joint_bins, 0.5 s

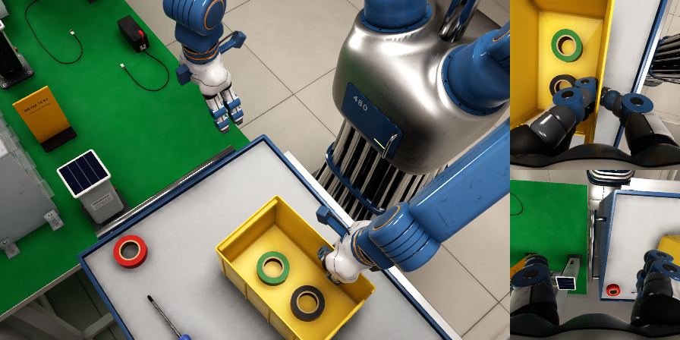R joints -14 36 -4 82 -19 67 -72, 535 -132 1152, 0 0 -100, 0 100 0, 115, tips 0 -72 116, 15 70 117, -15 70 117. L joints 14 34 4 93 -2 47 6, 526 229 1069, 10 -33 -94, -96 -28 -1, 0, tips 0 13 114, 16 -4 118, -14 -9 114. Torso joints 278. Camera 810 370 1913, -29 -37 -88, -79 61 0

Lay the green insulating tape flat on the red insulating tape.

128 128 128 128 128 128 128 255 128 128 128 128 128 128 128 128 128 85 121 104 157 129 84 214 0 128 128 128 128 128 128 128 129 127 128
